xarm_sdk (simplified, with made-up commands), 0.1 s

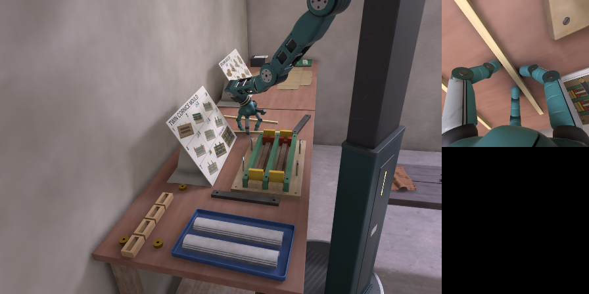R 506 -82 16, 0 0 -100, 43 90 1, 47, tips 0 -39 152, 16 9 153, -33 19 152. Base. Camera -451 978 701, 65 -59 -47, -70 -71 -8
arm.set_servo_cartesian([505.9, -82.3, 16.3, 179.7, 0.1, 154.6])
arm.set_gripper_position(269)
arm.move_thumb(0.0, -38.8, 152.3)
arm.move_index(15.5, 9.0, 152.5)
arm.move_middle(-33.3, 19.2, 152.3)
base.move(0.0, 0.0, 0.0)

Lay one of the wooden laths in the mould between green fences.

arm.set_servo_cartesian([505.9, -82.3, 16.1, 179.7, 0.1, 154.6])
arm.set_gripper_position(205)
arm.move_thumb(0.0, -27.8, 152.3)
arm.move_index(7.5, 4.0, 152.5)
arm.move_middle(-24.3, 14.2, 152.3)
